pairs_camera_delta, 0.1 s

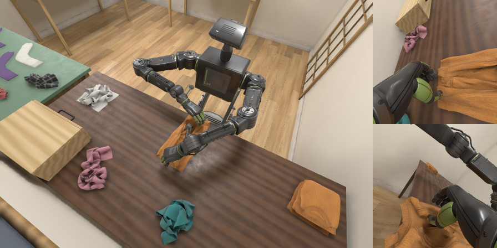R 80 -23 1015, 28 75 61, 69 28 -66, 36, tips 15 21 124, 21 72 125, 4 73 125, -13 73 121, -28 75 109. L -68 180 869, 5 56 82, 100 -1 -6, 35, tips 15 -22 124, 21 -72 125, 4 -72 125, -12 -73 122, -27 -75 109. Base. Camera 886, 5 -56 -83

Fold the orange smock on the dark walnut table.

R: position x=-6 y=-11 z=-15 rotation rx=+2.1 ry=-1.1 rz=+2.1 grip=-1 thumb thumb_x=+0 thumb_y=+0 thumb_z=+0 index index_x=+0 index_y=+0 index_z=+0 middle middle_x=+0 middle_y=+1 middle_z=+0 ring ring_x=+0 ring_y=+0 ring_z=+0 little little_x=+0 little_y=+0 little_z=+0 | L: position x=+5 y=-14 z=-14 rotation rx=+0.4 ry=-4.6 rz=+0.1 thumb thumb_x=+0 thumb_y=+0 thumb_z=-1 index index_x=+0 index_y=+0 index_z=+0 middle middle_x=+0 middle_y=+0 middle_z=+0 ring ring_x=+0 ring_y=+0 ring_z=+0 little little_x=+0 little_y=+0 little_z=+0 | base forward=+0 left=+0 turn_left=+0.0
